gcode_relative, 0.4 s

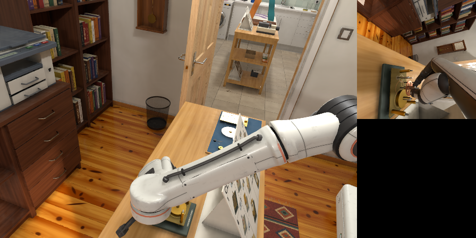R 672 198 904, -27 -53 -80, 84 -53 6, 0, tips 22 53 177, 23 79 178, 9 64 89, -14 61 80, -31 60 72. Base. Camera 445 685 1537, 35 -77 -54, -87 -47 10

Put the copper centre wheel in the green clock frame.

G91 G1 X0.2 Y0.2 Z-18.1 A0.1 B-0.5 C0.0 S0.0
